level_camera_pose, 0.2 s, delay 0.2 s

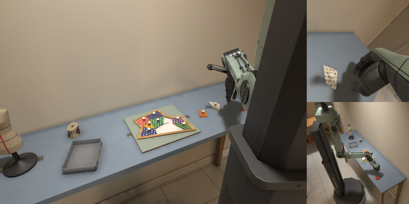R 364 475 822, -1 100 0, 67 1 75, 22, tips 19 36 149, 31 77 150, 9 77 150, -13 48 80. Base. Camera 552, -2 51 86, 100 5 0
R591619455499600500567501575022t500500500i500500500m500500500r500500500 B500500500

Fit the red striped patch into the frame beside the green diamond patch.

R611623456500600500560500580022
